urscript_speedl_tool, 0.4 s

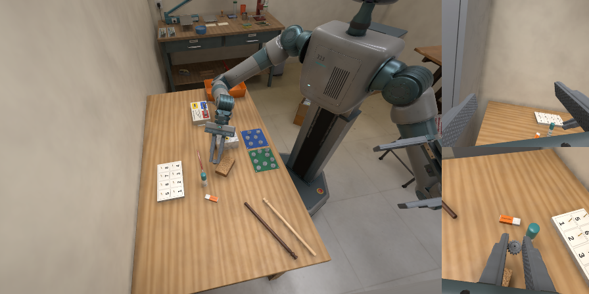R -43 723 540, -19 73 -66, -96 -1 26, 23. L 403 412 255, -99 7 -13, -14 -34 93, 128. Base. Camera 864, -2 76 65, 100 2 0

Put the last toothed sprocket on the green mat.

speedl(in_tool([-0.132, -0.191, -0.056, 0.27, -0.02, -0.29]), a=5) # right
rq_move(218) # right
speedl(in_tool([0.000, 0.001, 0.000, 0.00, 0.00, 0.00]), a=5) # left
rq_move(0) # left
set_base([0.000, 0.000, 0.000])
